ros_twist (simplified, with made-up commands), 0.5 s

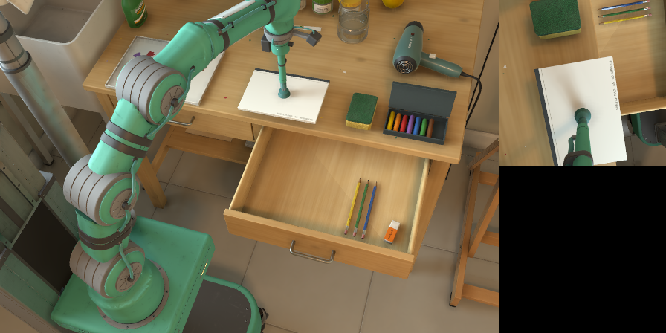R 256 590 175, 0 -1 -100, 0 -100 1, 0. Camera 583 -300 1239, -26 50 -82, 94 32 -11

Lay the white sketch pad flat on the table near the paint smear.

twist: {linear: {x: -0.063, y: 0.156, z: -0.057}, angular: {x: 0.00, y: 0.00, z: 0.00}}
gripper: {position: 0.000}
